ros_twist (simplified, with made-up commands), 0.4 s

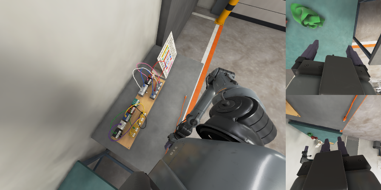R -9 -99 171, -13 73 -67, -84 -44 -32, 28. L 166 626 222, 0 0 -100, 0 -100 0, 94. Base. Head -45 68. Camera 200 -40 976, 26 -26 -93, -71 -71 0

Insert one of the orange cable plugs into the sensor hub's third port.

right_twist: {linear: {x: -0.114, y: 0.074, z: -0.132}, angular: {x: 0.10, y: 0.65, z: -0.33}}
right_gripper: {position: 0.028}
left_twist: {linear: {x: 0.000, y: 0.000, z: 0.000}, angular: {x: 0.00, y: 0.00, z: 0.00}}
left_gripper: {position: 0.094}
cmd_vel: {linear: {x: 0.000, y: 0.000}, angular: {z: 0.000}}
head: {pan: 0.00, tilt: 0.00}
